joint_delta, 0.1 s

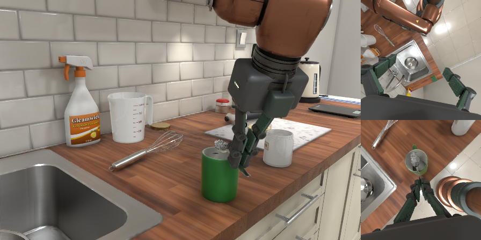R joints 68 33 -79 101 -117 104 156, 431 -120 120, 11 -41 -91, -97 -26 0, 7. L joints 109 28 -56 67 104 -115 69, 589 -11 588, 0 0 -100, 0 100 0, 138. Torso joints 610. Camera 551 393 317, -2 -97 -25, -100 2 2

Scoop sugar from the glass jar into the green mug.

R495515510510505486494493
